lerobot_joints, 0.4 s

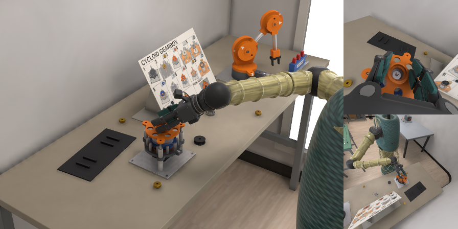R joints 65 50 110 127 32 69 60, 752 -93 1010, 78 25 -58, 31 -95 0, 51. Torso joints 661. Base. Camera -121 1034 1888, 51 -69 -51, -80 -60 1
{"j1.pos": 65.5, "j2.pos": 49.7, "j3.pos": 109.8, "j4.pos": 127.2, "j5.pos": 31.7, "j6.pos": 69.2, "j7.pos": 60.2, "grip.pos": 46, "t1.pos": 661.0, "forward.pos": 0.0, "left.pos": 0.0, "turn_left.pos": 0.0}

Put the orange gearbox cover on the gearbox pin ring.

{"j1.pos": 64.6, "j2.pos": 49.8, "j3.pos": 109.5, "j4.pos": 127.1, "j5.pos": 30.6, "j6.pos": 68.2, "j7.pos": 61.0, "grip.pos": 37, "t1.pos": 661.0, "forward.pos": 0.1, "left.pos": 0.0, "turn_left.pos": 0.0}
